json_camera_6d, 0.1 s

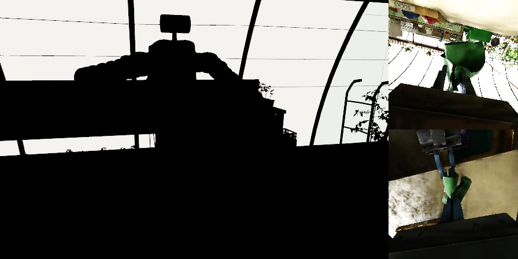R -83 -119 1313, -1 97 22, 98 -4 22, 2. L -102 -16 1383, 17 22 -96, 98 -4 17, 29. Base. Camera 1282, 1 -97 -23
{"right": {"position": [-0.083, -0.119, 1.313], "rotation": [-0.221, -0.220, 0.950, 0.975, -0.042, 0.217], "gripper": 0.002}, "left": {"position": [-0.102, -0.016, 1.383], "rotation": [-0.003, 0.974, 0.226, 0.985, -0.037, 0.170], "gripper": 0.029}, "base": [0.000, 0.000, 0.000]}

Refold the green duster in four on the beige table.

{"right": {"position": [-0.083, -0.119, 1.313], "rotation": [-0.219, -0.220, 0.951, 0.976, -0.041, 0.216], "gripper": 0.000}, "left": {"position": [-0.103, -0.016, 1.383], "rotation": [-0.003, 0.974, 0.227, 0.985, -0.036, 0.168], "gripper": 0.000}, "base": [0.000, 0.000, 0.000]}
